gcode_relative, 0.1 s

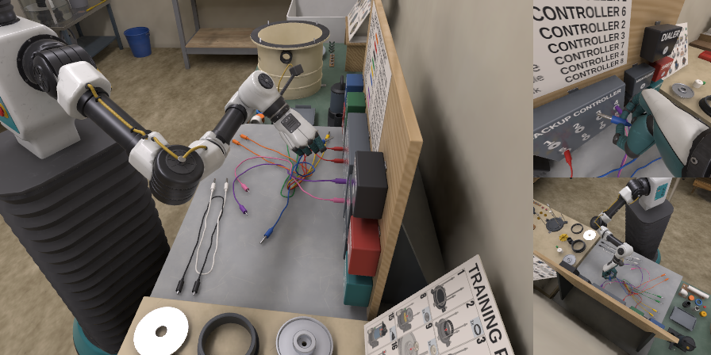R 397 -588 1010, 50 -22 -84, -43 -90 -1, 2, tips 19 33 107, 19 55 108, 6 45 62, -10 43 55, -22 42 50. Base. Camera -295 -1003 1583, 58 50 -64, 62 -78 -5

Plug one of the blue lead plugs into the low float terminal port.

G91 G1 X-19.1 Y-10.3 Z-16.9 A-0.6 B0.7 C-3.9 S0.0
